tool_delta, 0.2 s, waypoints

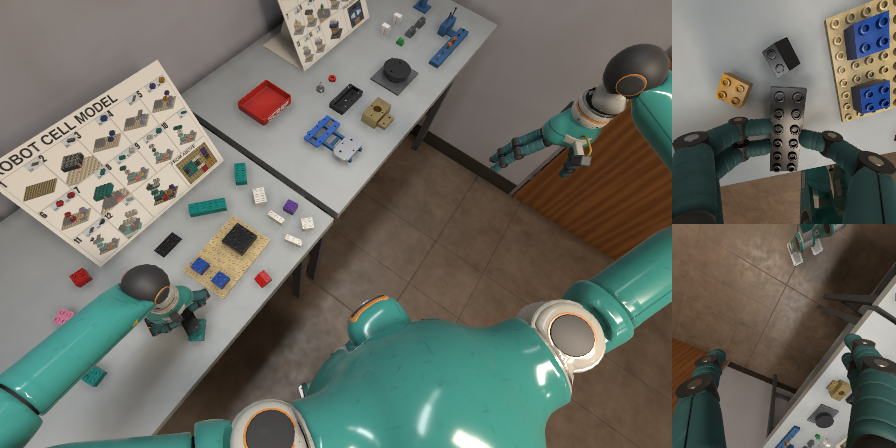R 463 531 412, 0 100 1, -100 0 8, 126, tips 0 -75 146, 12 74 147, -12 74 147. L -245 827 157, 0 100 0, 81 0 59, 25, tips 0 23 130, 12 -19 130, -12 -19 130. Base. Camera 875, 11 89 44, 99 -12 0

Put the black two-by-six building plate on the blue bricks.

R500500500500500500500 L544581498500500463486t500480488i500516492m500516492 B500500500
